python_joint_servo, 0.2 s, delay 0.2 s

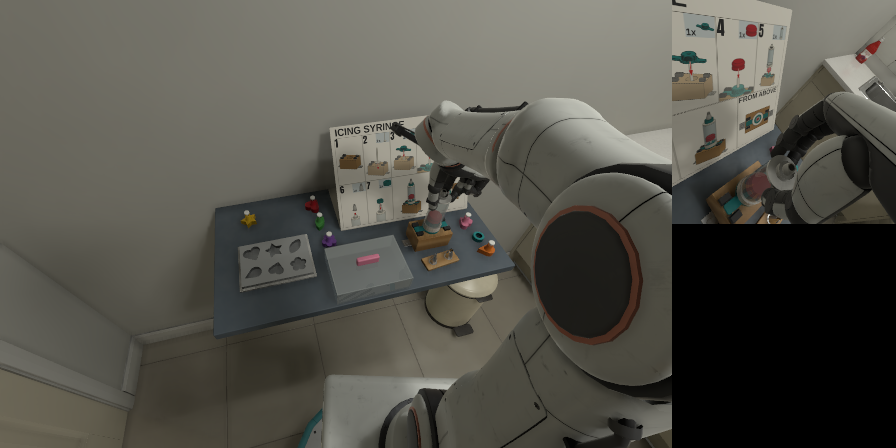R joints 2 -1 120 -53 47 61, 579 -97 173, 1 1 -100, 66 -75 0, 38, tips 22 34 177, 34 94 178, 9 94 178, -14 61 80, -31 59 73. Torso joints 496. Base. Head 2 50. Camera 19 159 719, 65 2 -76, 3 -100 0
arm.servo_j([0.036, -0.015, 2.096, -0.928, 0.820, 1.071])
arm.gripper.move(0.038)
arm.move_thumb(0.022, 0.034, 0.177)
arm.move_index(0.034, 0.094, 0.178)
arm.move_middle(0.009, 0.094, 0.178)
arm.move_ring(-0.014, 0.061, 0.080)
arm.move_little(-0.031, 0.059, 0.073)
torso.move(0.496)
base.move(0.000, 0.000, 0.000)
head.move(0.029, 0.864)

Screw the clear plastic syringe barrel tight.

arm.servo_j([-0.071, 0.212, 1.826, -1.113, 1.478, 1.502])
arm.gripper.move(0.023)
arm.move_thumb(0.022, 0.055, 0.172)
arm.move_index(0.032, 0.082, 0.175)
arm.move_middle(0.009, 0.082, 0.174)
arm.move_ring(-0.014, 0.062, 0.079)
arm.move_little(-0.030, 0.059, 0.073)
